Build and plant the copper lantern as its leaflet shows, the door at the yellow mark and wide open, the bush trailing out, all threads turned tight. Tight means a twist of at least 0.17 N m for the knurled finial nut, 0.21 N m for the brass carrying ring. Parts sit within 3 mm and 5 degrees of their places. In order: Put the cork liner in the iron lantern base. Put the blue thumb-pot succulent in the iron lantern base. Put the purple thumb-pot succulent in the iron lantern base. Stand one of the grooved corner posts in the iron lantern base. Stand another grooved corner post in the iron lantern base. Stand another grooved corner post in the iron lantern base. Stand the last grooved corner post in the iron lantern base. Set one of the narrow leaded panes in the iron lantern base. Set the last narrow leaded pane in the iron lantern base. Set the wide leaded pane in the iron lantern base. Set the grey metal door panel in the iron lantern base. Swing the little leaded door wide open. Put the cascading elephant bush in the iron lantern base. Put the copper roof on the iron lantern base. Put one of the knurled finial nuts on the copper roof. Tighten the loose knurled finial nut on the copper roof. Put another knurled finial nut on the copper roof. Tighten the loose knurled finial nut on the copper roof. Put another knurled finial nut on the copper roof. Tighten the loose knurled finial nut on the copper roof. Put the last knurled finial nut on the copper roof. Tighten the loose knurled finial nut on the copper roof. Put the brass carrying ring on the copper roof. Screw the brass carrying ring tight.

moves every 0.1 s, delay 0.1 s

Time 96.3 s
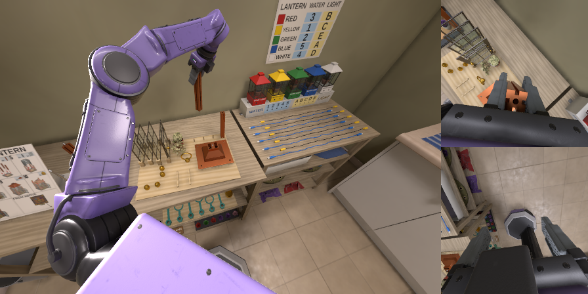C550 R652577271500600500533500406094e588509218 L470577407457587524555505583028e448535323 E526550

B500500562
B500500568
R499500500 L499499500 B500500574
L498499500 B500500578
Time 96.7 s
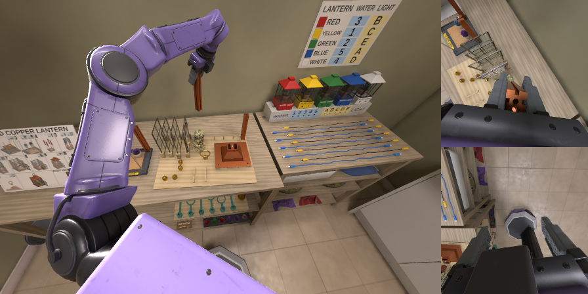C550 R652577271500600500533500406094e588509218 L470577407457587524555505583028e448535322 E526550

B500500581
R499499500 B500500583
B500500583
B500500582
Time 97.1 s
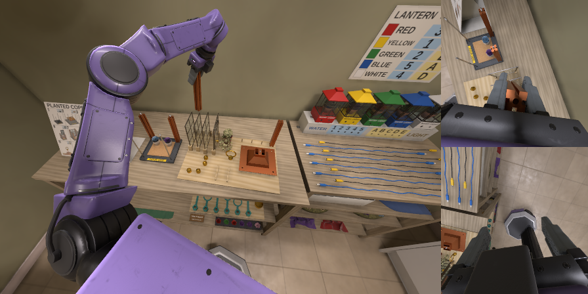C550 R652577271500600500533500406094e588509218 L469577407457587524555505583028e448535322 E526550

B500500579
B500500575
B500500569
B500500563
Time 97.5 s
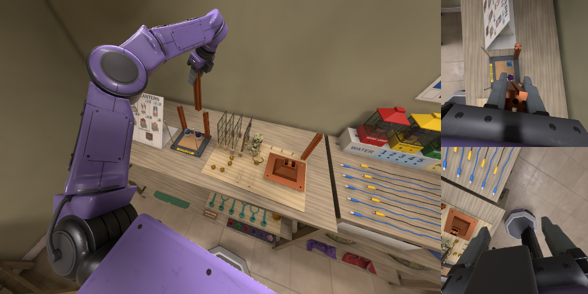C550 R652577271500600500533500406094e588509218 L469577407457587524555505583028e448535322 E526550

L501499499 B500500555
R501500498 B500500546
L502499499 B500500537
B500500527
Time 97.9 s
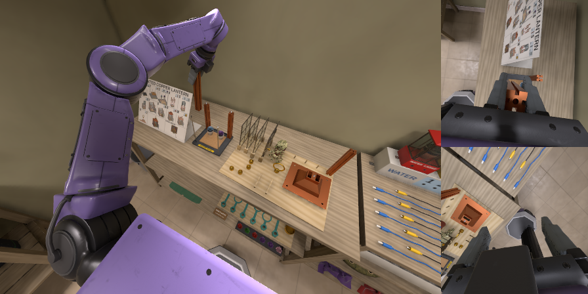C550 R652576271501600500533500406094e588509218 L469577407457587524555505583028e449535322 E526550

R501500498 L502499499 B500500517
R501500498 L503499499
hold
hold
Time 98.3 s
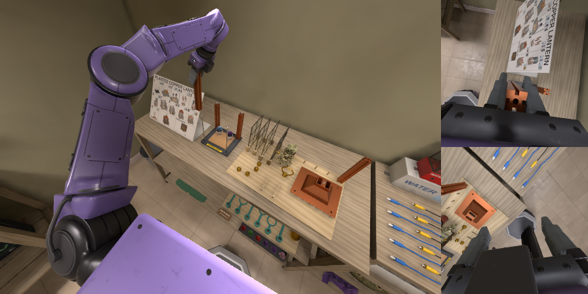C550 R652576271501600500533500406094e588509217 L470577407457587524555505583028e449535322 E526550

hold
hold
hold
L502507501
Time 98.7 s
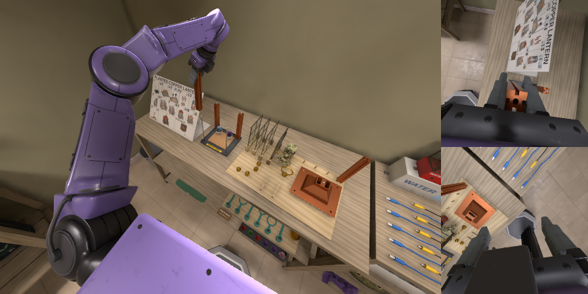C550 R652577271500600500533500406094e588509218 L470577407457587524555505583028e449535323 E526550

L505513501
L505518501
L503516500
L501510500
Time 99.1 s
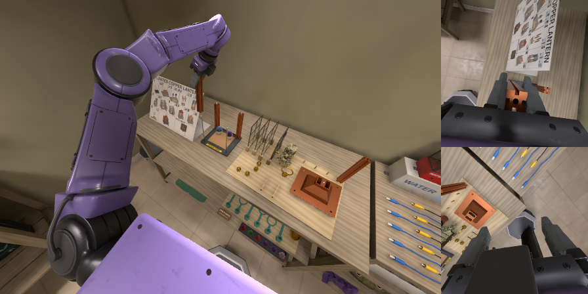C550 R652576271500600500533500406094e588509217 L471581407457587524555505583028e449536324 E526550

hold
hold
hold
hold
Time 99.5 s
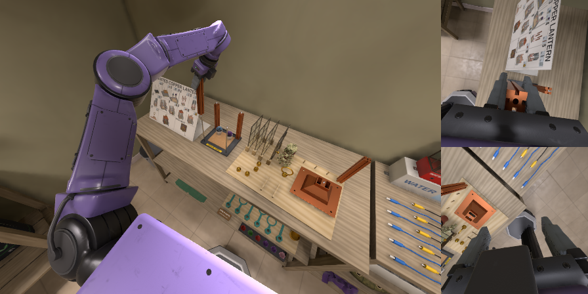C550 R652576271500600500533500406094e588509217 L472583407457587524555505583028e449537324 E526550

L500500500
L500502499
L499504499
L500506499
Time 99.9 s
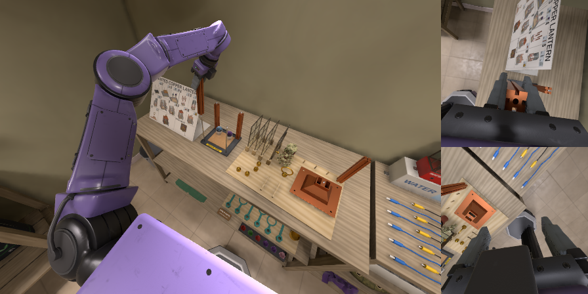C550 R652577271500600500533500406094e588509217 L472584407457587524555505583028e449537324 E526550

L500506499
L501506500
L502506500
L502506500
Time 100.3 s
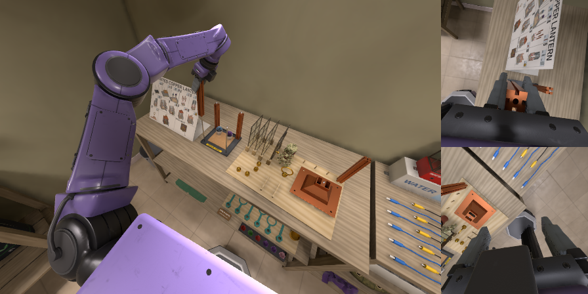C550 R652576271500600500533500406094e588509217 L472586407457587524555504583028e448537324 E526550

L502505500
L501504499
L501504499
hold
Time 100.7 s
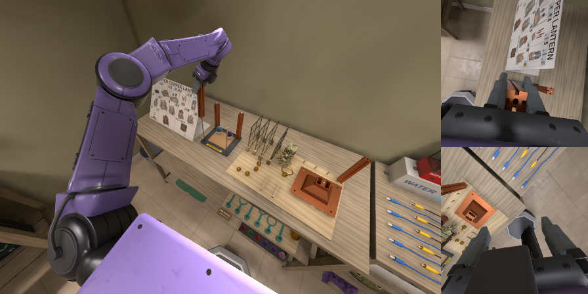C550 R652576271500600500533500406094e588509217 L472588407456587524555505583028e449538325 E526550

L501502500
hold
hold
hold
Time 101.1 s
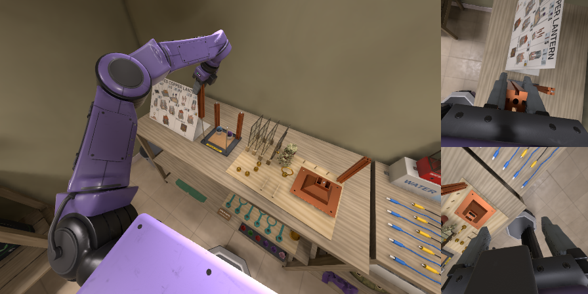C550 R652576271500600500533500406094e588509217 L472589407456587524555505583028e448539325 E526550

L497503499500500497500
L494508498501500495500
L493521498501500494500
L495534498501500496500
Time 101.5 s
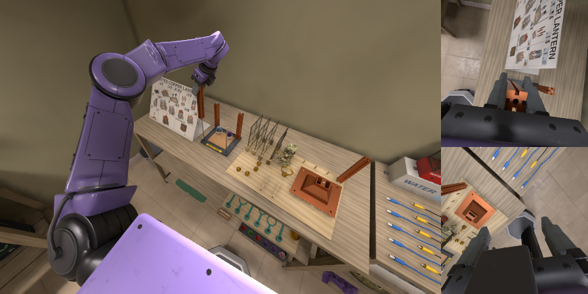C550 R652577271500600500533500406094e588509217 L471591407459588525556502583028e445538325 E526550

L497550499
L500560500
L500564500
L500563500
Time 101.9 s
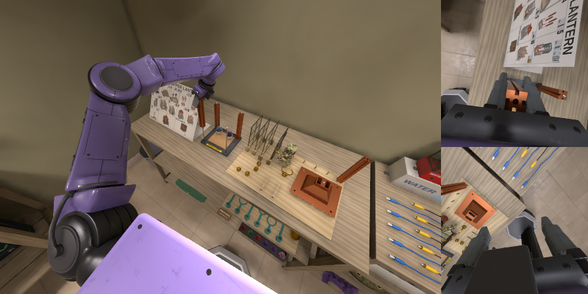C550 R652576271500600500533500406094e588509217 L470609407461589525556501583028e440544327 E526550

L501557500
L501550499
L501539499
L501531499
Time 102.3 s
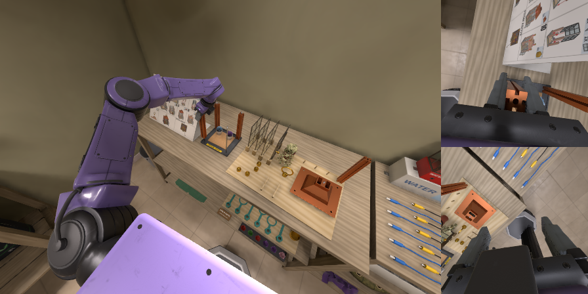C550 R652576271501600500533500406094e588509217 L470629407462589525556500583028e441553331 E526550

L501521500
L501513500
L501506500
L501502499500500500500
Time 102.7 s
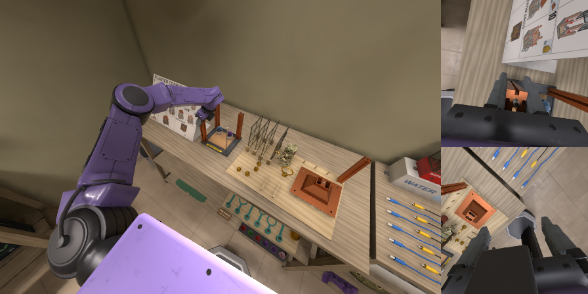C550 R652576271501600500533500406094e588509217 L470637407462589525556500583028e441557332 E526550

hold
hold
hold
L501500500
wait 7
L500500500500500500517
hold
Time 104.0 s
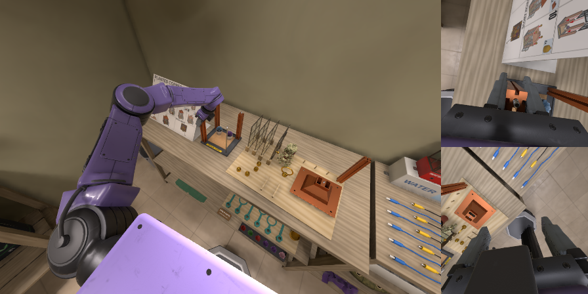C550 R652576271501600500533500406094e588509218 L470637407462589525556500583028e441558332 E526550

hold
hold
hold
L500495500
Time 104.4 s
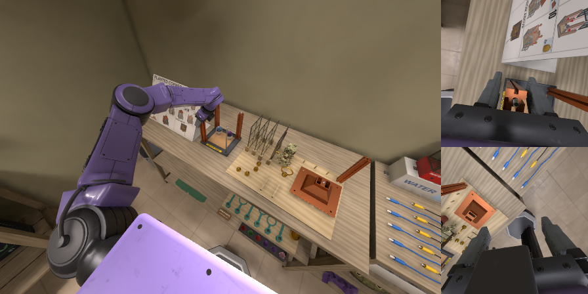C550 R652577271500600500533500406094e588509217 L470637407462589525556500583045e441558332 E526550

L500489500
L501478499
L500466499
L500461499
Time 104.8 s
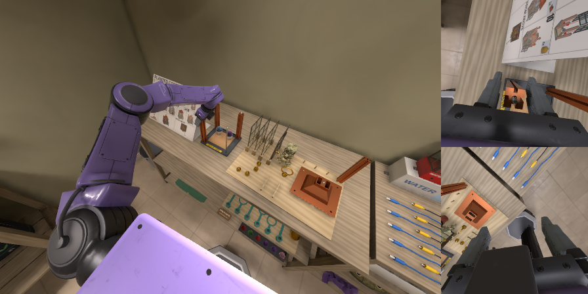C550 R652576271500600500533500406094e588509217 L470633407462589525556500583045e440556332 E526550

L500464499
L502472499500501500500
L506480498499502500500
L516483496496510498500
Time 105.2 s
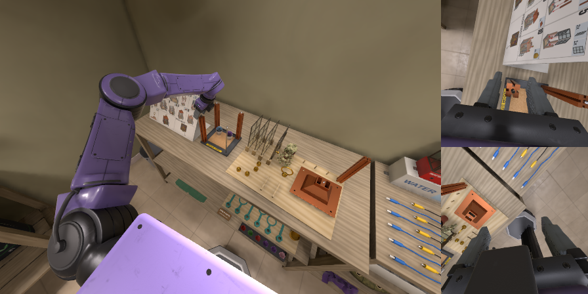C550 R652576271500600500533500406094e588509218 L470621407462589526556500583045e439550330 E526550

L528483493492521496500
L537483492490532493500
L542487493489538492500
L542491496491537492500
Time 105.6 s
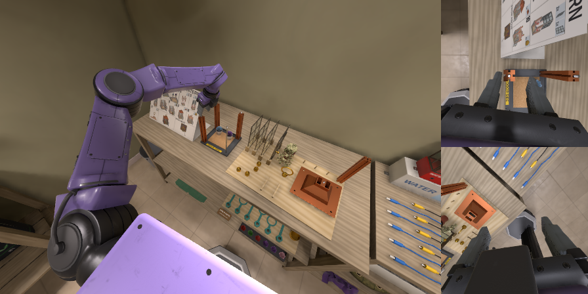C550 R652576271500600500533500406094e588509217 L478615404471592526573503569045e439547329 E526550

L541496499494533493500
L534498501496523495500
L525500501498513497500
L515499500
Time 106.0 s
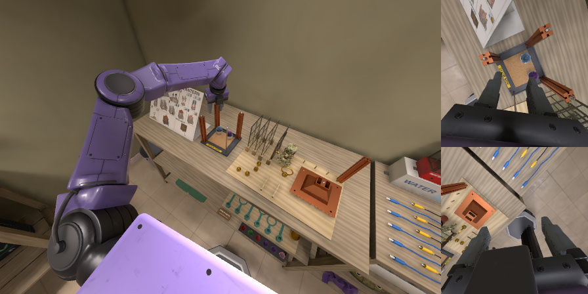C550 R652576271500600500533500406094e588509217 L493612404490596525594501534045e441548329 E526550

L507500499500502499500
hold
hold
hold
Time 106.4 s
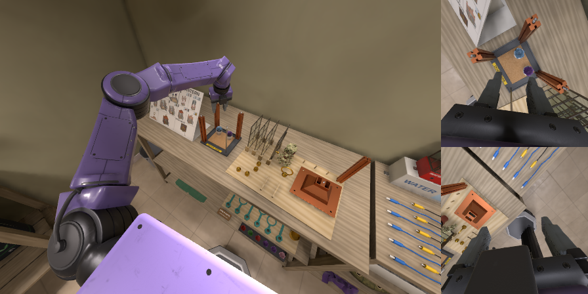C550 R652577271500600500533500406094e588509218 L497612404493597525596500529045e443549330 E526550

hold
hold
B502500500
B511500500
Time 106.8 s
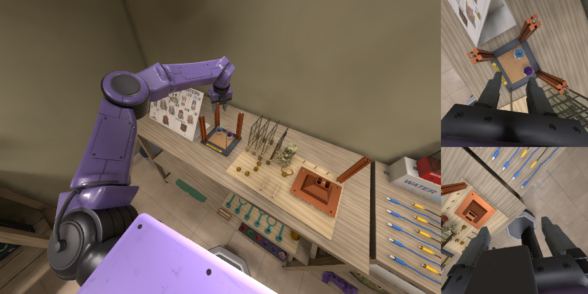C550 R652576271500600500533500406094e588509217 L497612404493597525596500529045e443549330 E526550

B525500500
B537500500
B539500500
B529500500
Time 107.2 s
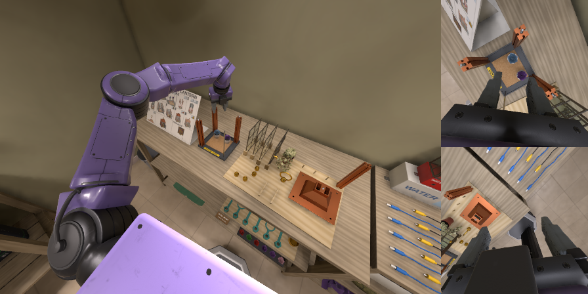C550 R652576271501600501533500406094e588509217 L497612404493597525596499529045e442549329 E526550

hold
B501500494
B498500484
B499500472
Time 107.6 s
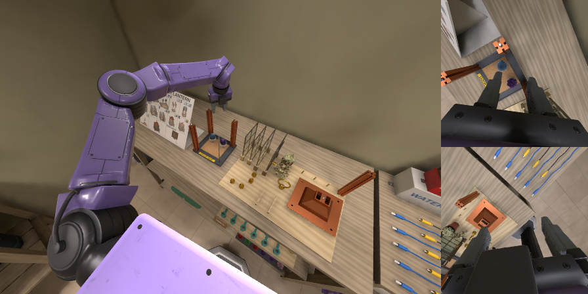C551 R651577268500600499533499406094e585509212 L495614401492597524596500529045e439548324 E526550

R499499492 L499496494 B499500462
L506503504 B500500452
B501500444
L505506507 B501500437
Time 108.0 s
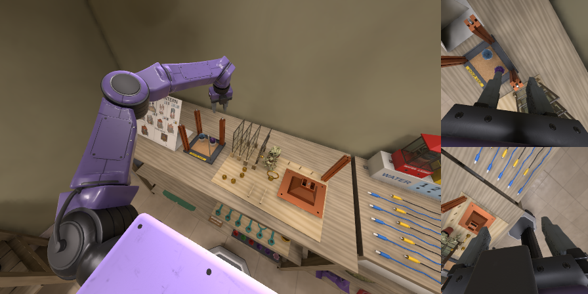C550 R652576270501600500533500406094e588509220 L497612404493597525596499529045e441549330 E526550

R499499497 B500500431
B499500425
B499500421
L501499499 B500500418
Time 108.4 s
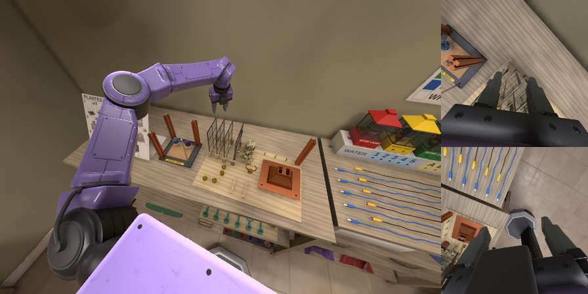C550 R652576270501600500533500406094e588509221 L497612404493597525596500529045e441549329 E526550

R501501504 B501500417
B501500417
B500500419
B499500421
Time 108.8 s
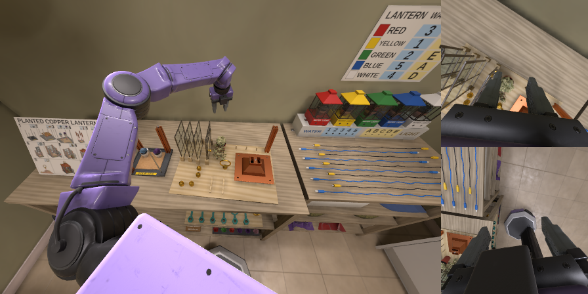C550 R652577270500600500533500406094e588509219 L497613403493597524596500529045e440549327 E526550

B499500425
B500500430
B500500437
B500500444
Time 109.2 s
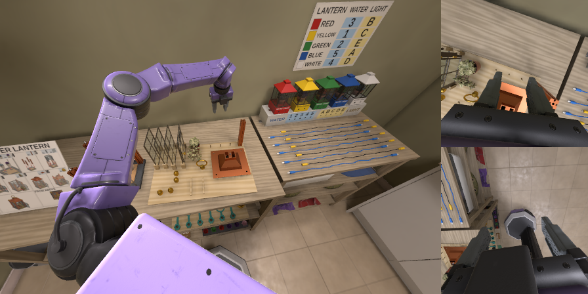C550 R652577270500600500533500406094e588509220 L497612404493597525596500529045e441549329 E526550

L498501501 B500500453
R499499500 B500500462
L498499499 B500500472
B500500482
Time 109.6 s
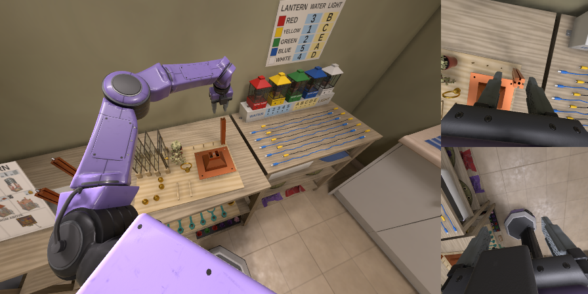C550 R652577270500600500533500406094e588509218 L497612404493597525596500529045e442549329 E526550

R498500503 L497500501
hold
hold
hold
